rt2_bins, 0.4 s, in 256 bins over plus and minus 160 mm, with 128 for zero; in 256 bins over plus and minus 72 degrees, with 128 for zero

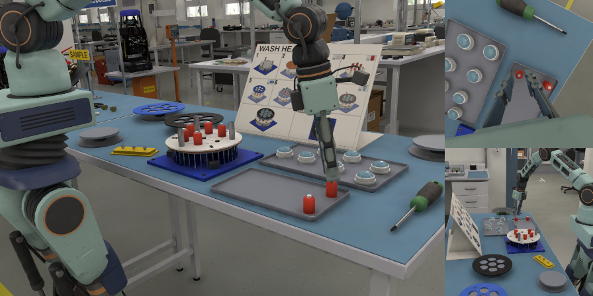R 336 -572 68, 11 -13 -98, -76 -65 0, 31. Base. Camera -380 -1000 371, 67 68 -30, 70 -71 -6

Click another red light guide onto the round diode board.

0 128 127 108 128 128 128 199 128 128 128
